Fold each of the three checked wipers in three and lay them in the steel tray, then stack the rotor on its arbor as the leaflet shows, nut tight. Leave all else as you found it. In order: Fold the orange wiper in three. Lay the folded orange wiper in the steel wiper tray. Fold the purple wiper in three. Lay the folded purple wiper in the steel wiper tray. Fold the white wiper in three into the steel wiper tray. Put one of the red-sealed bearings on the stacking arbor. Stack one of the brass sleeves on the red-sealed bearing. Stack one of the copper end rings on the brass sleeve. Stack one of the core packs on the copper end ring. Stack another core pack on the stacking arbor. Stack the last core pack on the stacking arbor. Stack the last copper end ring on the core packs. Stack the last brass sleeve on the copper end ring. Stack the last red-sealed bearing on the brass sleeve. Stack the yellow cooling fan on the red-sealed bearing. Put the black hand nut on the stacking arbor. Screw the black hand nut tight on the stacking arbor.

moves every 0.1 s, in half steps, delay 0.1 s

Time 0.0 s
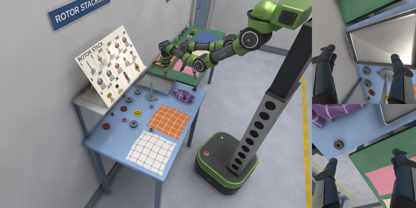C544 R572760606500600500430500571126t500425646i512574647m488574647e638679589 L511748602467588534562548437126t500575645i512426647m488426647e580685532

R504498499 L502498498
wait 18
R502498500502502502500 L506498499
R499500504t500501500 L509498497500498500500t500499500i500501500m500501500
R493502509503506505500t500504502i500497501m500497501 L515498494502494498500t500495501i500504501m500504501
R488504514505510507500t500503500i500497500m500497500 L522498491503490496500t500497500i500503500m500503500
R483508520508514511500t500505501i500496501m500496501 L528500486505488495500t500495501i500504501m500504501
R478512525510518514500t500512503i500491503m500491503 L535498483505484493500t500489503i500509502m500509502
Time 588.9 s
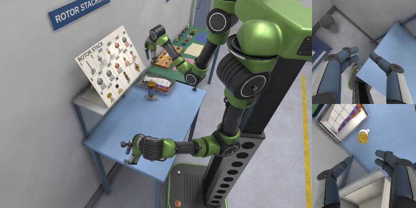C544 R493697557497600497552498414052t500464645i512534646m488533647e562686499 L471713376453588504486488598024t500521646i512480647m488480646e579688380

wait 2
R501508504491514505500
R503518509482526509500
R502526510478536513500
R502528512475540514500
R502528514475542514500
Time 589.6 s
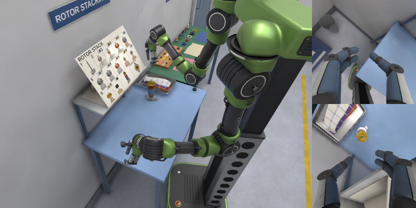C544 R493699558493599490542494410052t500464645i512534646m488533647e561686500 L471713376453588504486488598024t500521646i512480647m488480646e579688380

R501528516475542514500
R501526516475542514500
R503526517475544514500
R503524519476544512500
R503522521476544512500
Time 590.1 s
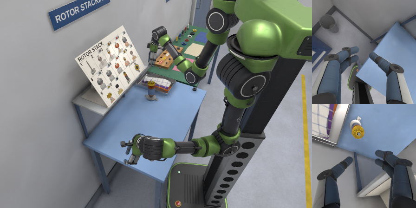C544 R492705561478595477516480403052t500464645i512534646m488533647e562686502 L471713376453588504486488598024t500521646i512480647m488480646e579688380

R504522523476544512500
R506522525478544513500
R506522527478544511500
R508520528478546511500
R508520530478546511500 L502498498
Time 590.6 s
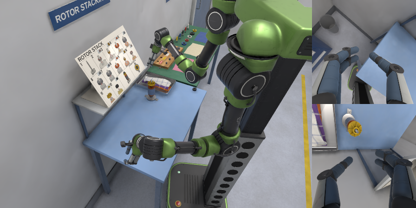C544 R492710566462588470489464407052t500464645i512534646m488533647e563686504 L471713376453588504486488598024t500521646i512480647m488480646e579688380

R509520530478546511500
R511520530478546509500
R513520532480546509500t500501500m500499500
R515520533480546509500m500501500
R517520535480546509500
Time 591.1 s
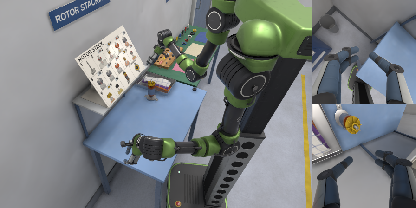C544 R493714572447580472464449422052t500465645i512534646m488533647e564686506 L471713376453588504486488598024t500521646i512480647m488480646e579688380

R519520535480546509500
R521520536481546507500
R523522536481546507500
R524522538481548507500
R526522539479548507500
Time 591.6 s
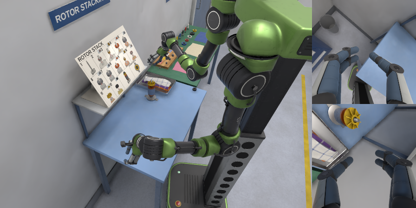C544 R496719580435573480445437445052t500465645i512534646m488534647e565685508 L471713376453588504486488598024t500521646i512480647m488480646e579688380

R528522539479548505500
R531522537481546505500
R531524537481546505500
R533524538481548505500
R537526536481548503500
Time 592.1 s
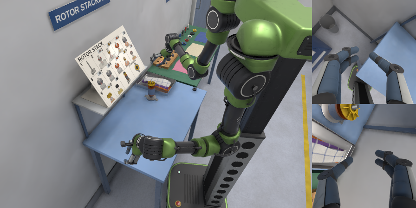C544 R501724588427568493435428475052t500465645i512534646m488534647e567685510 L471713376453588504486488598024t500521646i512480647m488480646e579688380

R539526534481548503500
R543526535481548503500
R543526533481548503500
R545528533479548503500
R548528532480546501500
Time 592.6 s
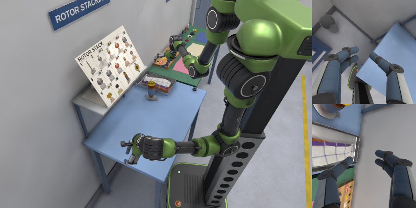C544 R508729596426567509434425508052t500465645i512534646m488534647e569685512 L471713376453588504486488598024t500521646i512480647m488480646e579688380

R550530530480546501500
R552530528482548501500
R553530526482548501500
R555530523482548501500
R557530521480548499500m500499500
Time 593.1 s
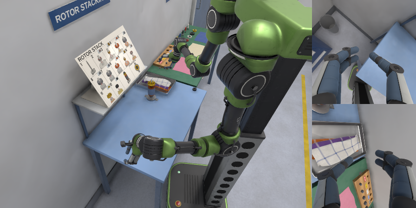C544 R518736603431568523442428539052t500465645i512534646m488534647e570684514 L471713376453588504486488598024t500521646i512480647m488480646e579688380

R560532519480548499500i500499500
R560532518480546499500
R563534514480546499500
R561534510478546499500
R564534506478548499500
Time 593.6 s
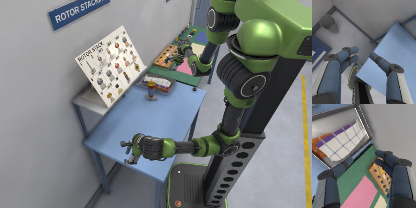C544 R530742608441573535459436565051t500465645i512534646m488533647e572684515 L471713376453588504486488598024t500521646i512480647m488480646e579688380

R564534506478548497500
R564534502478546497500
R565534500478546497500
R565534496478546497500
R564534492478546497500
